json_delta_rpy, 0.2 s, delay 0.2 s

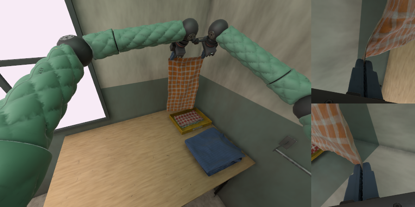R 996 -198 644, 68 3 -73, 71 25 66, 2. L 924 10 645, 58 32 -75, -71 -25 -66, 2. Base. Head 8 35. Camera 156 10 824, 80 11 -58, 14 -99 0

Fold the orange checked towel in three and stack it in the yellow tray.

{"right": {"position": {"x": 22.4, "y": -11.2, "z": -13.3}, "rotation": {"roll": -0.4, "pitch": 0.6, "yaw": 0.8}, "grip": 0.05}, "left": {"position": {"x": 18.0, "y": -13.8, "z": -12.4}, "rotation": {"roll": -0.4, "pitch": 0.5, "yaw": 1.4}, "grip": 0.00}}
